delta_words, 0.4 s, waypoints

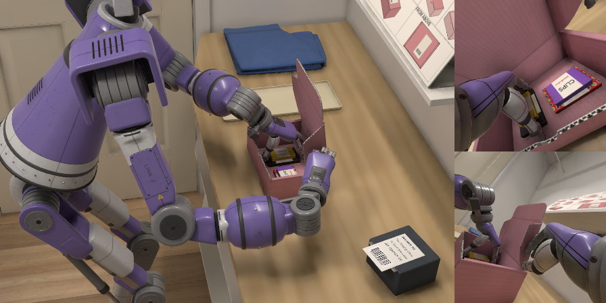R 222 1154 1426, 19 60 77, 24 -79 56, 15, tips 15 32 125, 21 62 125, 4 62 125, -13 63 122. L 152 1258 1592, 1 100 7, -97 3 -24, 96, tips 15 11 123, 21 -105 124, 3 -104 126, -13 -106 122. Base. Camera 2023, 0 61 79, 100 0 0

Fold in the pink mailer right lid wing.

R left 22 up 1 away 35 tipaway 1 ccw 9 tipright 5 close 1t500500500i501500500m500500500 L left 1 down 8 away 1 tipleft 2t501499501i500500500m503494500r500500500
